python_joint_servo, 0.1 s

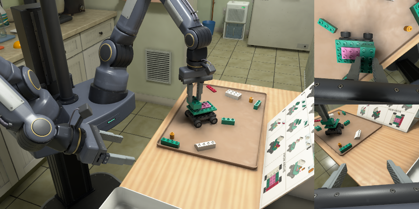R joints 31 27 23 116 54 37 -127, 467 -112 131, 33 80 -50, 92 -38 0, 87. L joints 4 17 -1 110 -25 54 -17, 409 273 107, 0 0 -100, -46 -89 0, 24. Torso joints 522. Base. Camera 936 -464 609, -60 62 -51, 72 69 -1
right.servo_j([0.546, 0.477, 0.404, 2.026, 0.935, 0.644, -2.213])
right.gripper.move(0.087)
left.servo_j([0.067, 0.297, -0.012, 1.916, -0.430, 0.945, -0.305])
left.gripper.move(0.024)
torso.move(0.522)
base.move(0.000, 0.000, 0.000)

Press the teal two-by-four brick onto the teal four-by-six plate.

left.servo_j([0.065, 0.312, -0.016, 1.912, -0.432, 0.936, -0.287])
left.gripper.move(0.000)
